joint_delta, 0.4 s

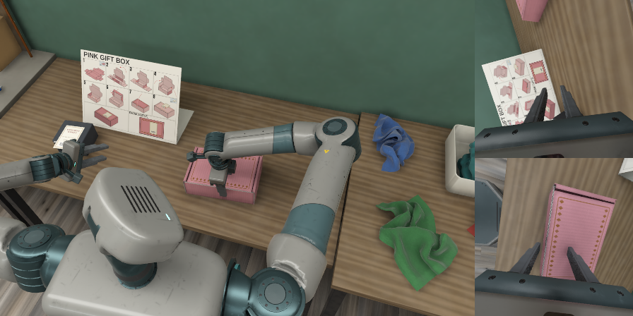R joints 92 17 -110 109 73 -72 6, 563 -13 859, 20 0 -98, 98 1 20, 71. L joints 70 85 -100 121 18 -22 -26, 587 436 894, 77 -24 -59, -55 19 -81, 34. Torso joints 708. Base. Camera -170 -242 1972, 60 15 -79, 20 -98 -3

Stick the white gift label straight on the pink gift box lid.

R528529546377661467310501 L405559513439055519959500 B500500500
